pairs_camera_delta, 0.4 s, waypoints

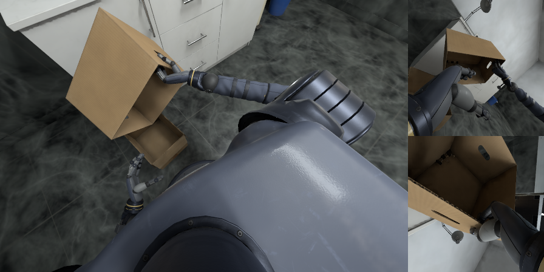R -176 -298 525, -62 -74 -27, -79 57 23, 0, tips 15 36 124, 21 48 125, 5 50 123, -12 51 123, -27 50 109. L -212 123 538, 70 -68 19, 70 71 -2, 96, tips 15 12 123, 21 -106 124, 4 -106 125, -13 -107 122, -28 -104 102. Camera 1097, 0 -36 -93

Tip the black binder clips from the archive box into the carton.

R: position x=+4 y=+31 z=-13 rotation rx=+8.1 ry=-9.4 rz=-0.7 thumb thumb_x=+6 thumb_y=+39 thumb_z=-21 index index_x=-3 index_y=-18 index_z=-10 middle middle_x=+0 middle_y=-6 middle_z=-4 ring ring_x=+1 ring_y=-9 ring_z=-5 little little_x=+0 little_y=-2 little_z=-1 | L: position x=+0 y=+0 z=+0
